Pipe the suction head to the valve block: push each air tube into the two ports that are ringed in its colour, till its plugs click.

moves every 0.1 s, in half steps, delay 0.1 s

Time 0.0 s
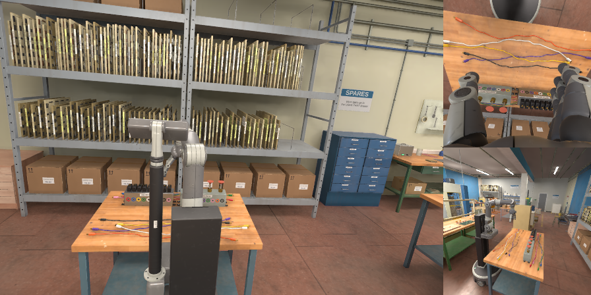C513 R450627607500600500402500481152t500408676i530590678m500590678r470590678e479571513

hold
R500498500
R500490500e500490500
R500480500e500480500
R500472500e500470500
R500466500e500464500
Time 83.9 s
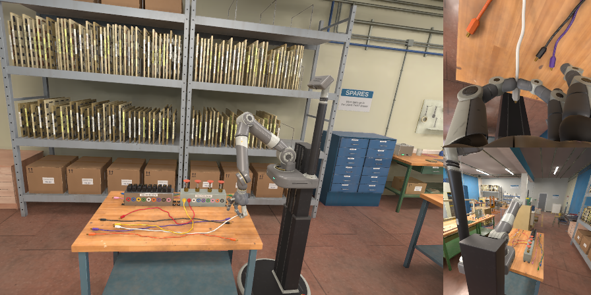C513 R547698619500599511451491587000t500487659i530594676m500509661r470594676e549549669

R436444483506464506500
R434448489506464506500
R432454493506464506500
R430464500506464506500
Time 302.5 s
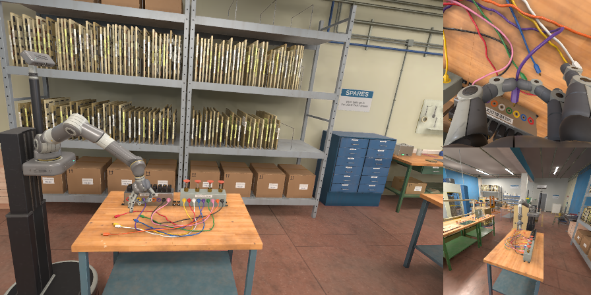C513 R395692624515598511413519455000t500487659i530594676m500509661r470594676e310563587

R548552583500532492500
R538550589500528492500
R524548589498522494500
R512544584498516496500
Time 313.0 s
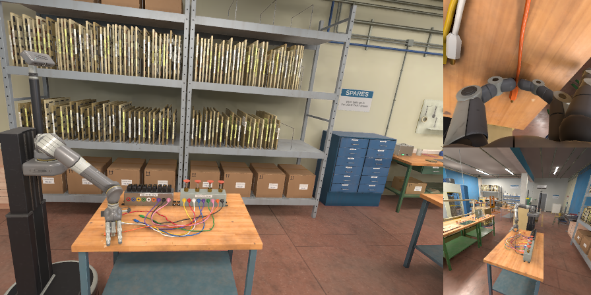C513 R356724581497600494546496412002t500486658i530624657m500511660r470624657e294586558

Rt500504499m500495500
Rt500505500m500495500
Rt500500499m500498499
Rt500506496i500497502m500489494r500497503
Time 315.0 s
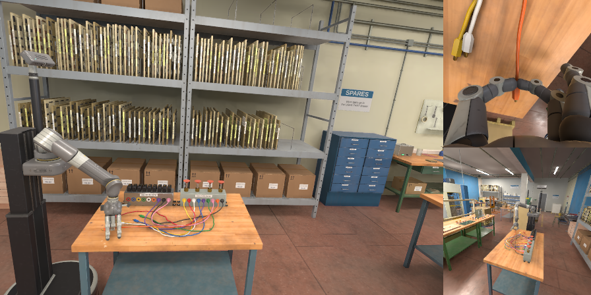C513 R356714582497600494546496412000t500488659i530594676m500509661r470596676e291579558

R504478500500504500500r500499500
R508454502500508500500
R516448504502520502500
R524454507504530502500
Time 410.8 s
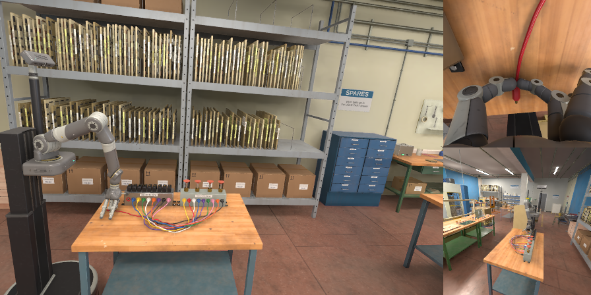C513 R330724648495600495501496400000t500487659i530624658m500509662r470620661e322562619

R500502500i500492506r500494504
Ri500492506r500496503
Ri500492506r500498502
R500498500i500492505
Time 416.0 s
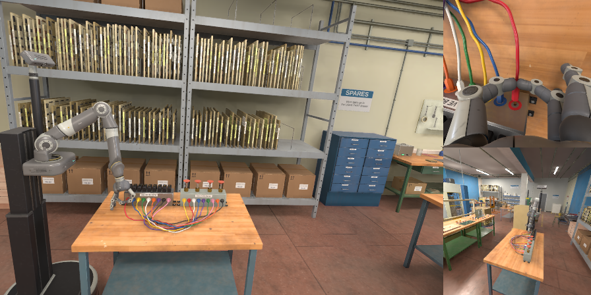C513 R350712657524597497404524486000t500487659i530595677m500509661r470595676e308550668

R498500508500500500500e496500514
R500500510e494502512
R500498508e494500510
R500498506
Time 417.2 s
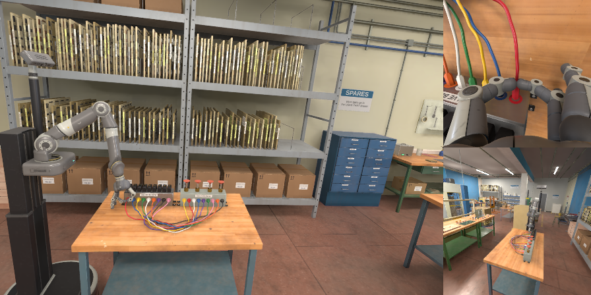C513 R349712660524597501404524488000t500487659i530595677m500509661r470595676e308549667

R495498536e489500522
R495498542e487500522
R495498544t500516489m500475482e490500518
Re492498512
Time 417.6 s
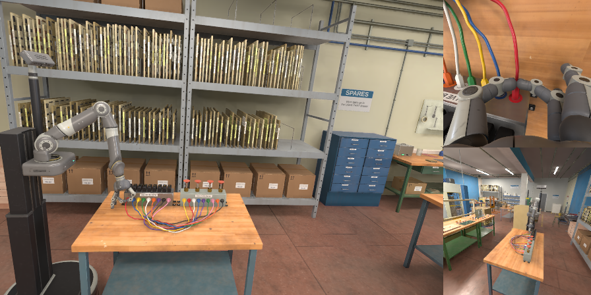C513 R349712661524597500403523489000t500487659i530595677m500509662r470595676e307549670

R497498532
R498498520
R500498510
R500498502
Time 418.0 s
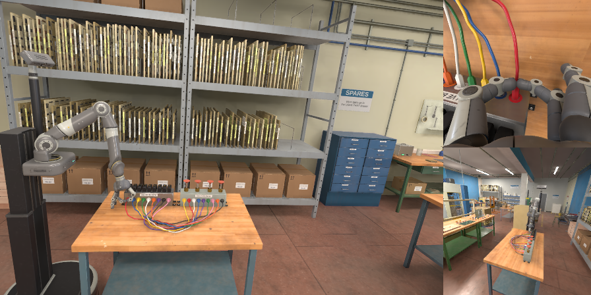C513 R349712661524597501404524488000t500487659i530595677m500509662r470595676e307549669

R500498498
R500498498
R500498496
hold
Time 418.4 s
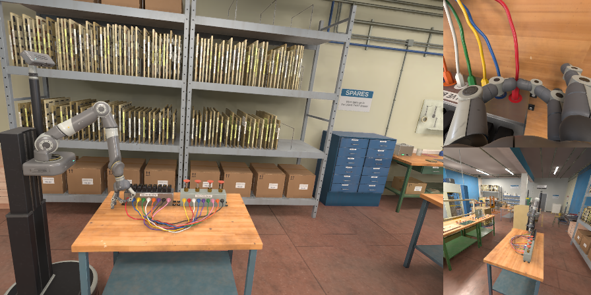C513 R349712661524597502404524487000t500487659i530595677m500509662r470595676e308549668

hold
R500498500
R500498502t500511492i500508496m500483487r500508496
R500498504t500500496i500517491m500498494r500520489
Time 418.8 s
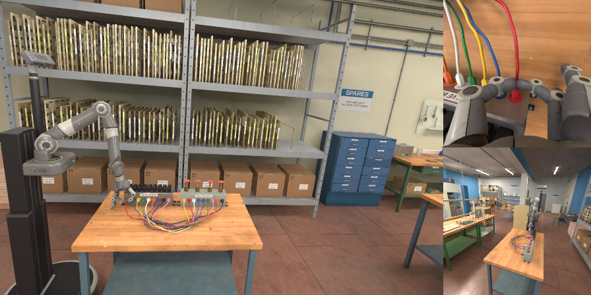C513 R349712661524597501404524487000t500487659i530595676m500509662r470595676e308549668

R500496502t500493498i500528482m500508498r500520488
R496482496t500492499m500510499r500516489
R492466484i500510492m500510502r500514489
R493456476i500505496m500505501
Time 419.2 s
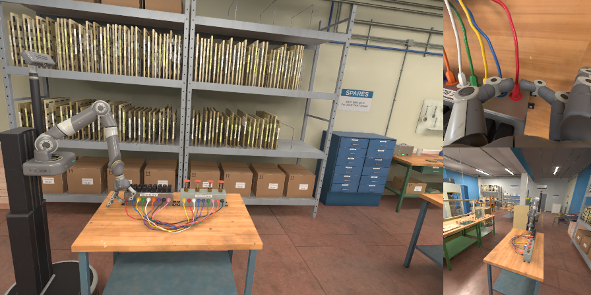C513 R349709660524597501404524487011t500482657i530621660m500516659r470617663e307548667

R493454472502500502500t500497500m500503500
R499458474502500504500t500488502m500510500
R503462474502500504500t500483503m500516502
R505464476502500504500t500486502
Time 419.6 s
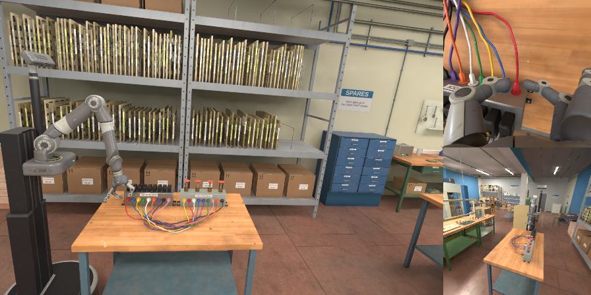C513 R348699654523597502403523487027t500474658i530624657m500524660r470624657e303538655

R505466476502500506500m500508501
R507470476502498506500t500496500e493484392
R509470478504498504500e491490400
R507470480504500504500e486492410
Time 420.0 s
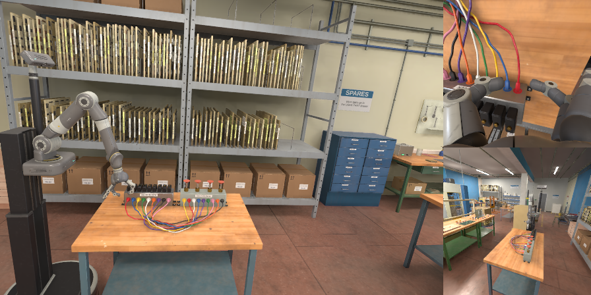C513 R349692649519598503403520487048t500463659i530625657m500535662r470625657e301533635

R507468478502500504500
R509464474502500506500
R509458472504500508500
R509456468504500508500
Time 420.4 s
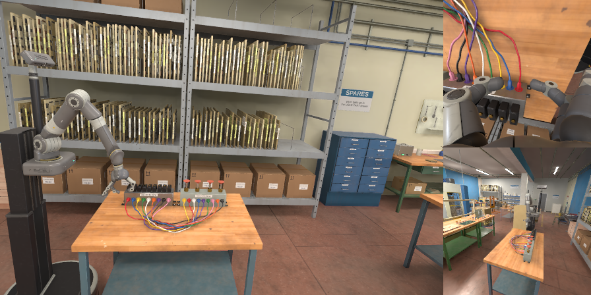C513 R350684644516599505402516487049t500462659i530625657m500535662r470625657e297531618

R507462472504500506500
R507470478504498504500
R506482488e487504468
hold
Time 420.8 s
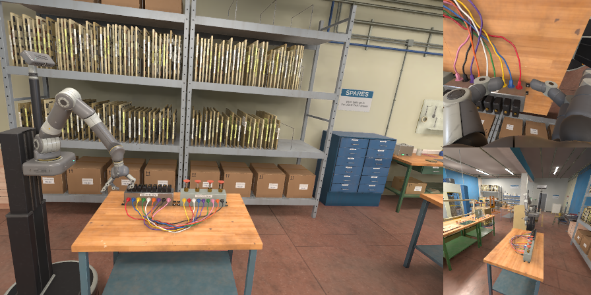C513 R352676638512599507402513487049t500462659i530625657m500535662r470625657e291530605

hold
hold
hold
hold
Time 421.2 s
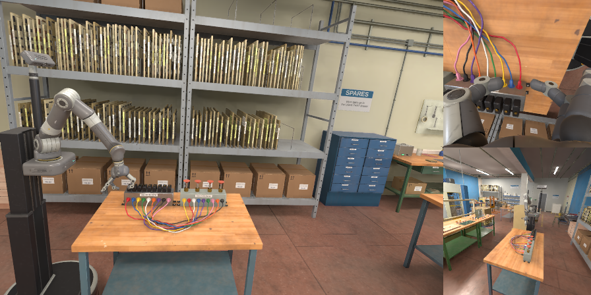C513 R352676638512599507402512486049t500462659i530625657m500535662r470625657e290530603

hold
hold
hold
hold
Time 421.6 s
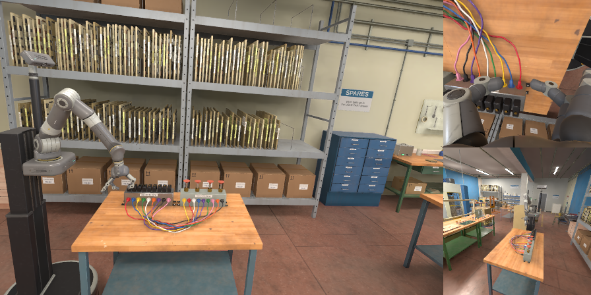C513 R352676638512599507402513486049t500462659i530625657m500535662r470625657e290530603

hold
hold
hold
hold
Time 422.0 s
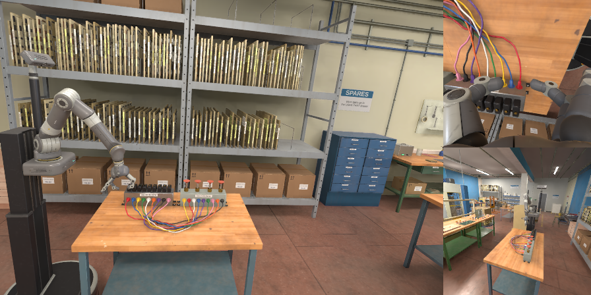C513 R352676638512599507402513486049t500462659i530625657m500535662r470625657e290530603

done
